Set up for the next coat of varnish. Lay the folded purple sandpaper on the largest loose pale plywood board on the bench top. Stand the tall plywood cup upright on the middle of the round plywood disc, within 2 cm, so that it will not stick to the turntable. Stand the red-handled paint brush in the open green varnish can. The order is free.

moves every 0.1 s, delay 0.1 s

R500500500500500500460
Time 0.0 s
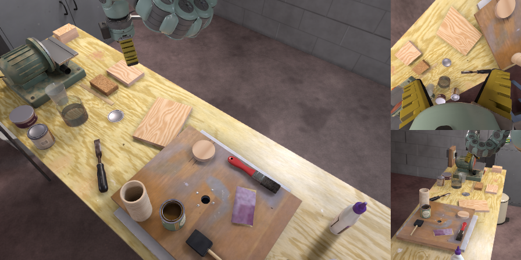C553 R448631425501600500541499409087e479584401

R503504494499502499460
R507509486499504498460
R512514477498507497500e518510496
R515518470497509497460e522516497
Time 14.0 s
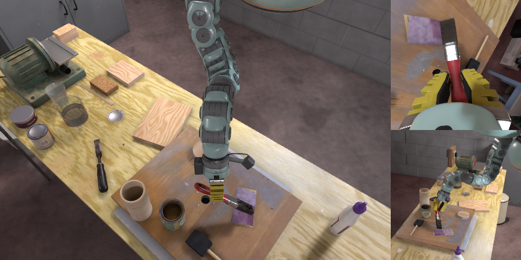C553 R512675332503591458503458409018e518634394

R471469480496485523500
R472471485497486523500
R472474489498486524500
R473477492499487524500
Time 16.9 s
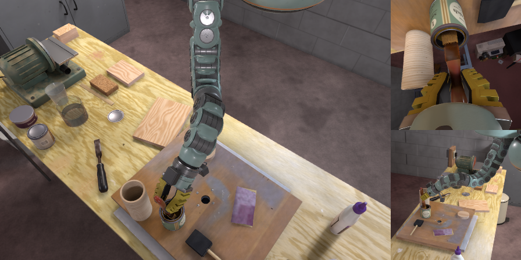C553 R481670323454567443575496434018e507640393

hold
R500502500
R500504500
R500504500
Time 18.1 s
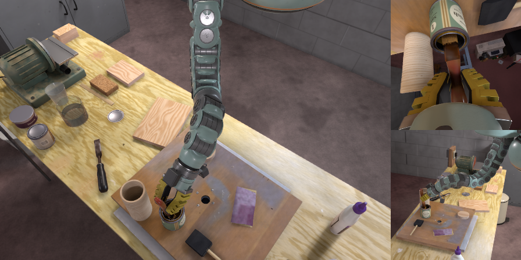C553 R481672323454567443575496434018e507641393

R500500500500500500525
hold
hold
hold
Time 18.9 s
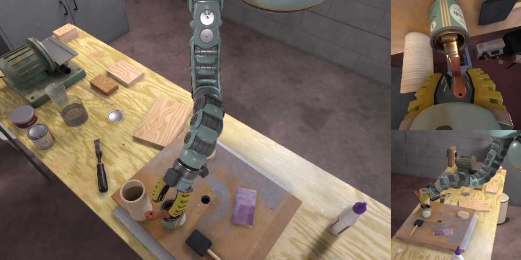C553 R481672323454567443575496434038e507641393

hold
hold
hold
hold
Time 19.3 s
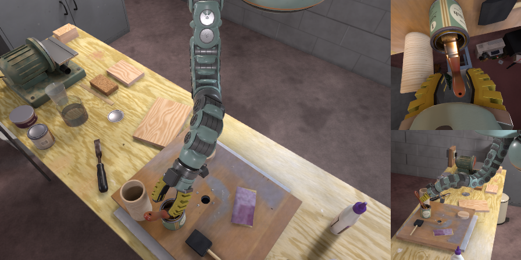C553 R481672323454567443575496434038e507641393

hold
R507495508501499501500
R515490516502497502500
R523490522504493505500
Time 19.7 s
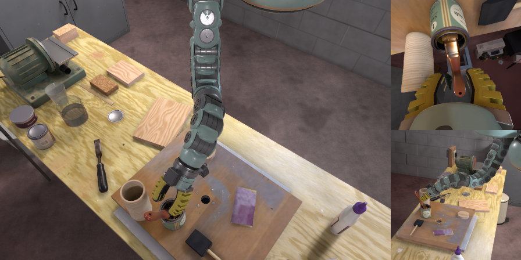C553 R482671324453567443576497435038e507641394

R525491524508488508500
R525494519511483511500
R521500513513480514504
R517503508513479515500
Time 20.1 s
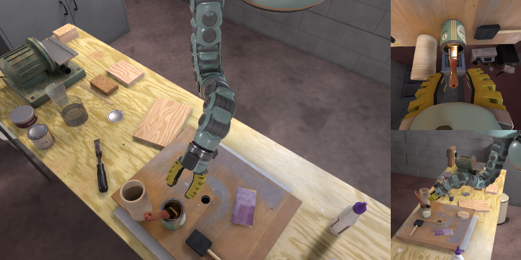C553 R492667333456568442585511449038e511642402

R514505504513479515500
R513506502512478514500
R512507502512478514500
R512507502512478515500
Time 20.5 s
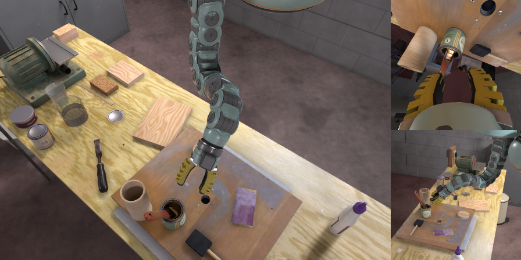C553 R498668335460570441591537482044e510643404

R512506501511478515500
R512506502511478514500
R511507502511478514500
R511506501510478515500
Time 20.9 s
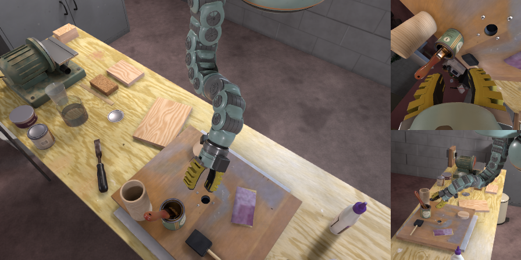C553 R503671336464572440581556519044e508643404

R512506501510478515500
R512506501509478515500
R512506501509478514500
R512506502509477514500
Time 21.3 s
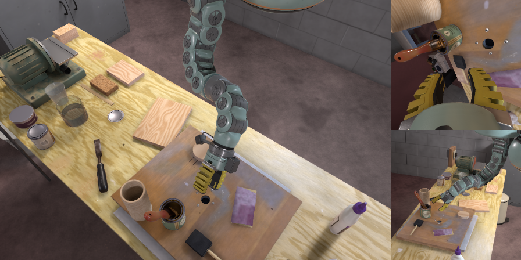C553 R508674336468573440555566551044e507642404

R513505501508477515500
R513505501508477515500
R513505501508477515500
R511506501507477515500
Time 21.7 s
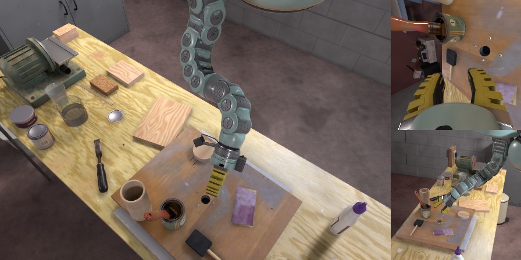C553 R514677337472574439518567572044e506641403

R511507502507478515500
R511507502507478515500
R512506502507477515500
R512506502507477515500e499494496
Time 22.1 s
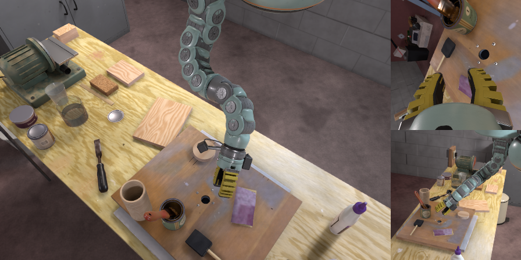C553 R519679338477575438478558578044e506640402

R513506501506476515500e499494496
R512506501505476516500
R511506502505477516500
R512506502505477515500
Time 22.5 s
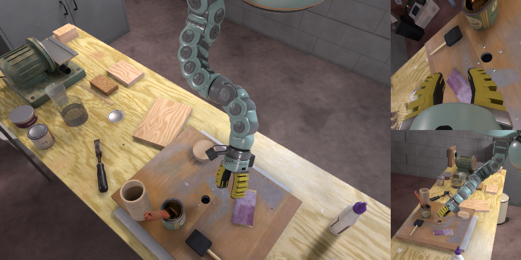C553 R524682338481576437440542568044e506638400

R513505501505477515500
R513506502504477515500
R512506502504477515500e505502500
R509505501503480514500e505504501
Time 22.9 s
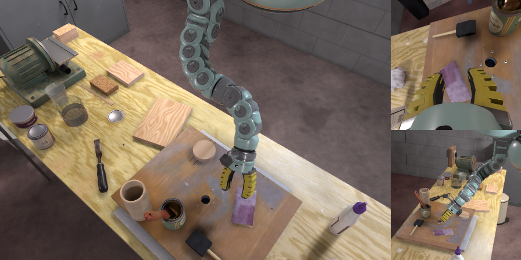C553 R529685339486576437413520544044e507637400

R508504500502483511500e505505502
R506503501502487508500e503504502
R504502501501491506500e503504502
R503501500500495504500
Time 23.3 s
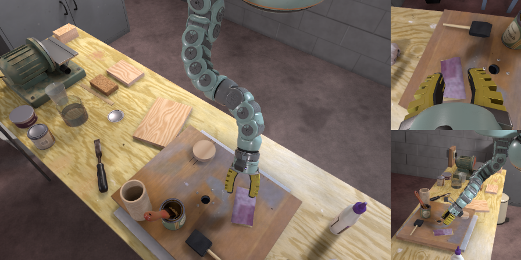C553 R532687339489577437402503521044e509639400

hold
hold
hold
R499506497501500499500
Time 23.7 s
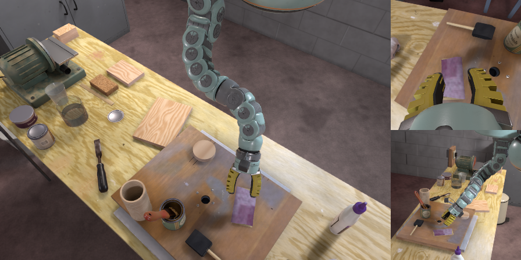C553 R533687339489576436401499516044e510639401

R499513493e507508500
R499518490500500499500e511511500
R498521489e512510499
R498520489499500499500e513509498
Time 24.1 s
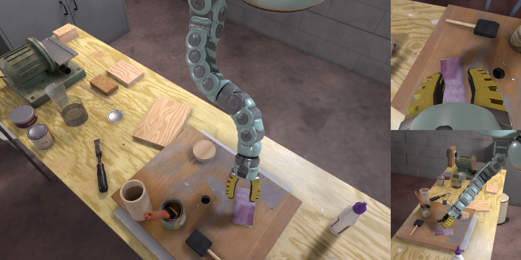C553 R533692337490577437401500516044e513642400

R498521492500500499500e513508498
R498518494e511506498
R500513496
R500509498
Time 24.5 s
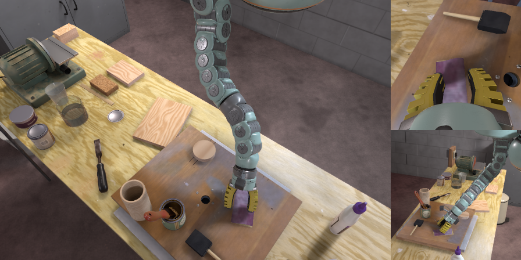C553 R532700333491577437401501516044e518645399

R500506500
hold
hold
hold
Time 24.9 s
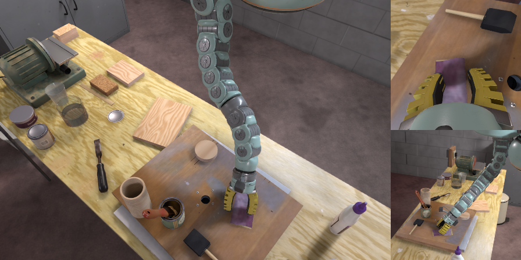C553 R532702332491576436401502516043e520646399

R500506502
hold
R500507502
R500507502501500499460
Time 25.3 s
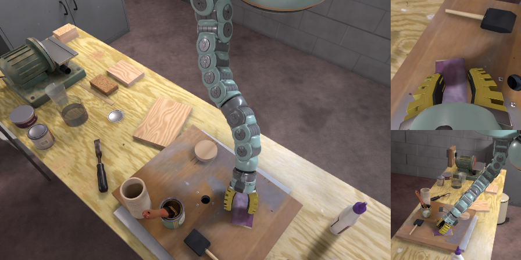C553 R532702332491576436401502516044e520646399

R500507502501500499460
R500507503501500500460
hold
hold
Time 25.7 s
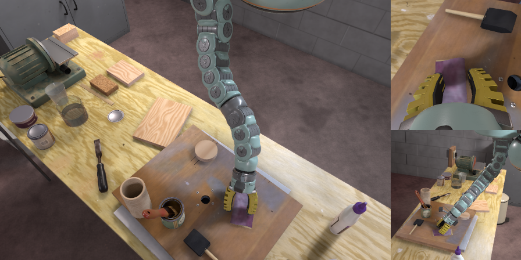C553 R532702332491576436401502516043e520646399

R501507502501500499460
hold
hold
hold
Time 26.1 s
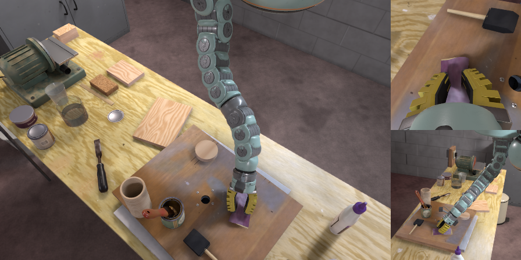C553 R533701332492576436401502516019e519646399

hold
R501506503
R500500503
R499491502501501500500
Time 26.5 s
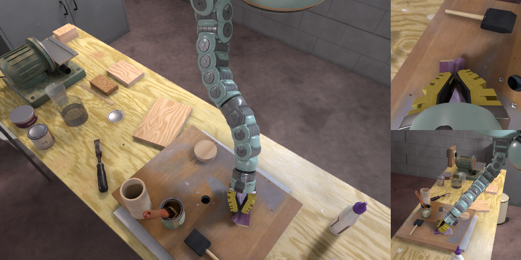C553 R532702332492576436401502516002e519646399

R498479500
R500469498
R500473500
R499480501
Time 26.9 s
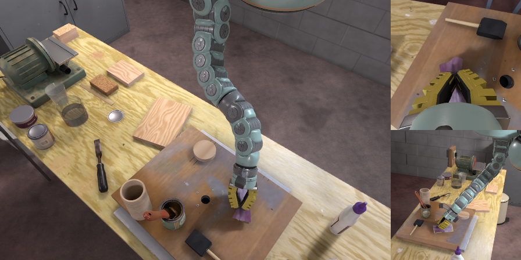C553 R532694332491577436401502516001e516644399

R499489500
hold
hold
hold
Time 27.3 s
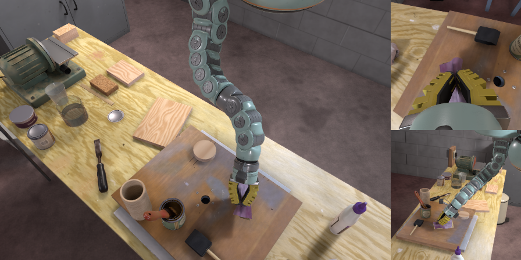C553 R532688332491577437401502517001e514642399

hold
hold
R501498500
R500492500e500493500
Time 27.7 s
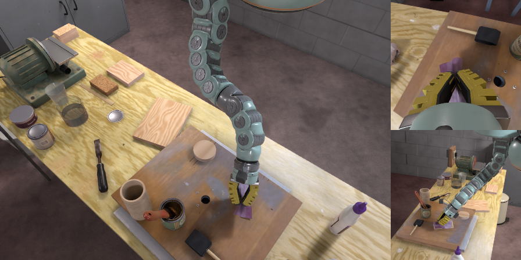C553 R532688332491577437401502516001e514642399

R500485500e500485500
R499478500e500479500
R500474500e499477500
R500476500e499478500
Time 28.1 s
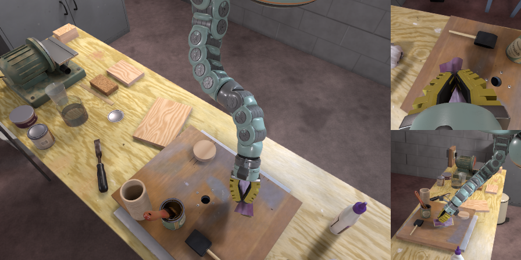C553 R532682332491577437401502516001e514637399

R499481500e500480500
R499481500e500480500
R500480500e500479500
R500480500e500479500
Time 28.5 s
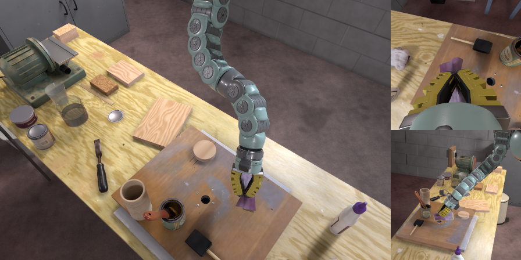C553 R532672332491577437401502516001e514627399

R500480500e500479500
R500483500e501481500
R500490500e502486501
hold
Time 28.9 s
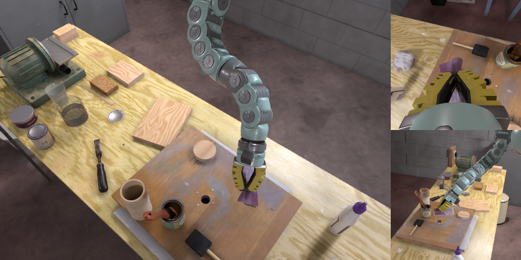C553 R532664332491577437401502516001e514618399

hold
hold
hold
hold
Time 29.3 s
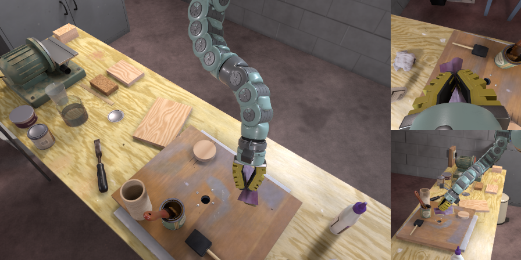C553 R532663332491577437401502516001e514617399

R494503508501502500500
R487506518501505500500
R480510526502508499500
R476512531503509499500
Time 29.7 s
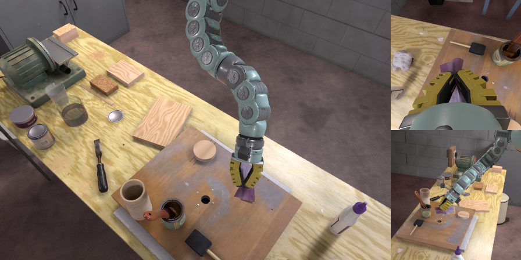C553 R530664336489577438402502520001e512618401

R473514536503510499500
R471515540503512499500
R469515541503513500500
R470514540502512500500
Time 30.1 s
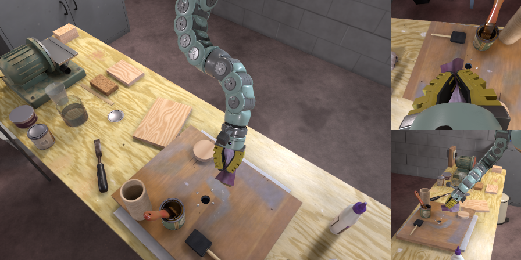C553 R518669351481580443406502534001e503622412

R469514541502513500500
R469513541502513500500
R469513541502513500500
R470512541501512500500
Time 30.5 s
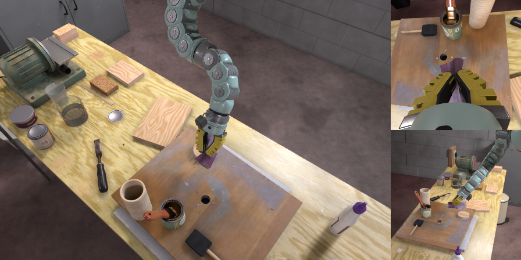C553 R505675369471582450414501551001e495624426

R469512541500512501500
R469513541500513502500
R470513540500513501500
R471514540500512501500
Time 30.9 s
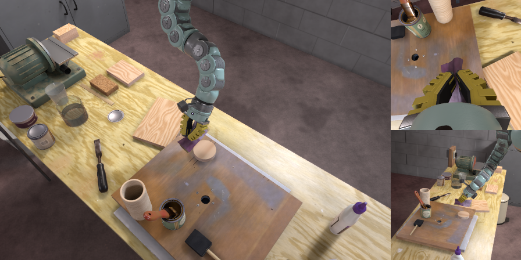C553 R492680387462582457425500566001e488625440

R470515541500512502500
R471516540499512502500
R470516540499512502500
R470517541499512502500
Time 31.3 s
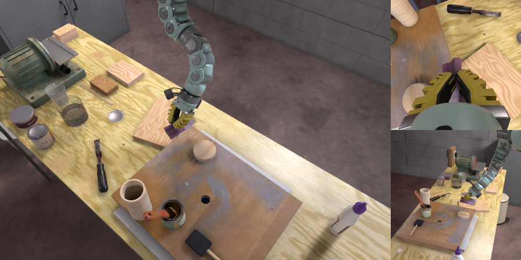C553 R480686404453580464438500579001e485625453

R471517539498512502500
R471518538498511503500
R476521532499509502500
R484524522499507501500
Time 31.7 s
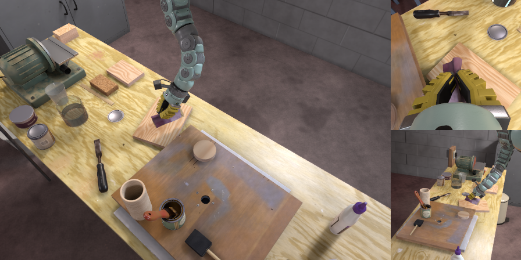C553 R467694421444577471453499588001e485626464

R492525511499504501500
R498524504
R500518500
R500511500500500500535
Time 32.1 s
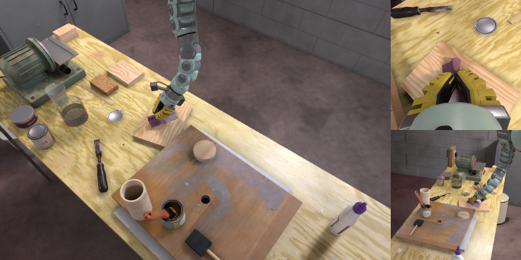C553 R462704427441576473459500591001e489631464

R500505499
R500502501
hold
hold
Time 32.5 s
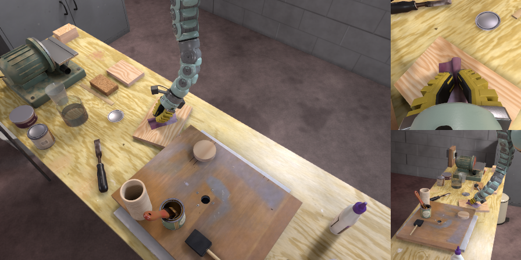C553 R462707427441576473459500591011e490633462

hold
hold
hold
hold
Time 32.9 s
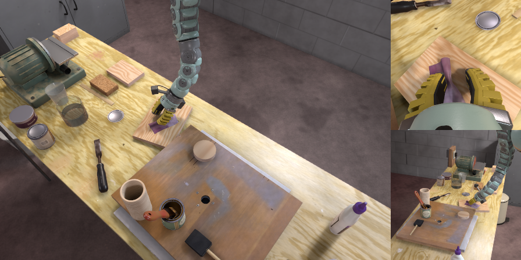C553 R462707427441576473459500591036e490633462

hold
R501489499500501499500
R501477496498502499500
R496471488494506497500
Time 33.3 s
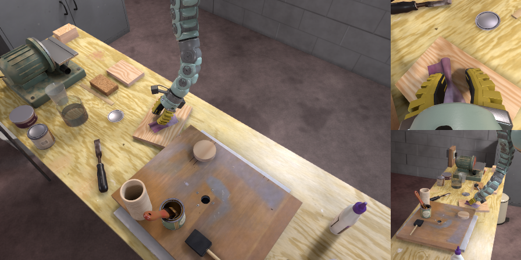C553 R463706427442577473459501591036e489632463

R492470476490510494500
R488477464487514492500
R484485456484517490495
R482491451482519489500
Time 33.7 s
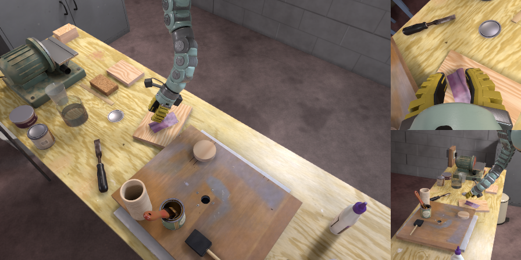C553 R460694418444578471473515595036e483626462

R480493454482519488500
R483493454482519488500
R485491457483519488500
R490488457483519487500
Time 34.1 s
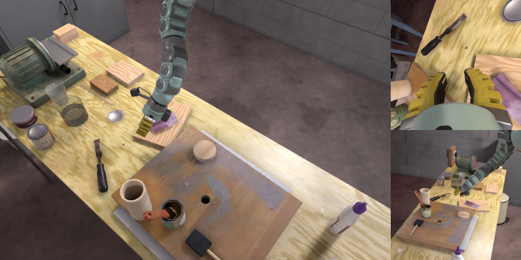C553 R452691398449579466504542591033e480627449

R491486460484519486500
R492485462484519486500
R494483462484519486500
R496481462485519486500
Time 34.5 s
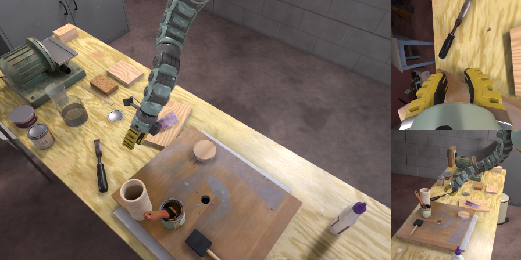C553 R448686380454580461538558572033e479626436

R498480464486519485500
R499480465486518485500
R500480467485518485500
R501481470486519485500
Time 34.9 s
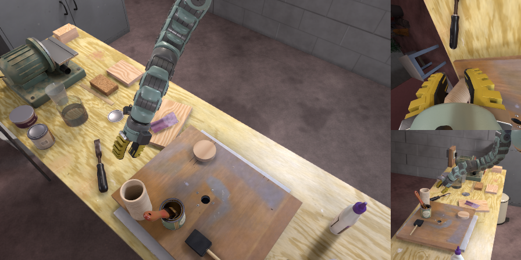C553 R447678364460580456568559544033e479625425

R501481472487519485500
R502482474487519484500
R503483476487519483500
R504484477488519483500
